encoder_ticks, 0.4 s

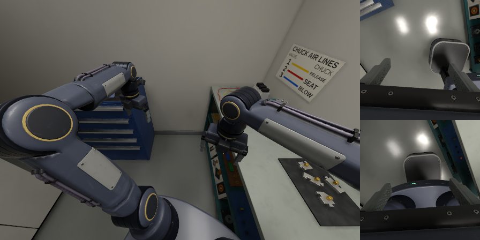R joints -19 21 41 94 -23 88 65, 310 10 266, 0 0 -100, 0 -100 0, 110. L joints 19 0 -1 89 -19 84 -19, 355 418 253, 0 0 -100, 0 -100 0, 110. Torso joints 520. Base. Head 26 44. Camera 46 37 658, 65 31 -70, 44 -90 0
1830,2287,2509,3123,1782,3048,2784,110,2260,2047,2036,3064,1833,3006,1834,110,520,0,0,2048,2343,2549

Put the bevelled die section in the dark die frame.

1830,2287,2509,3123,1783,3048,2783,110,2260,2047,2037,3064,1833,3006,1834,110,520,2,-5,2108,2343,2549
